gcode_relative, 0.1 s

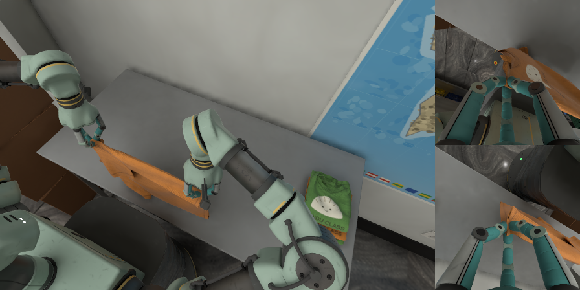R 339 -190 305, -14 0 -99, 0 100 0, 3, tips 0 -6 147, 9 6 147, -10 7 146. L 339 188 304, -14 0 -99, 86 -50 -12, 3, tips 0 7 147, 7 -7 148, -9 -7 147. Base. Camera 153 -308 888, 49 21 -85, 43 -90 3

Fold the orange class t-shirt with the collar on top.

T1 G91 G1 X10.0 Y-0.1 Z-8.4 A0.0 B1.3 C0.0 S25.9
T2 G91 G1 X9.7 Y0.0 Z-8.4 A-0.2 B1.1 C0.0 S27.3
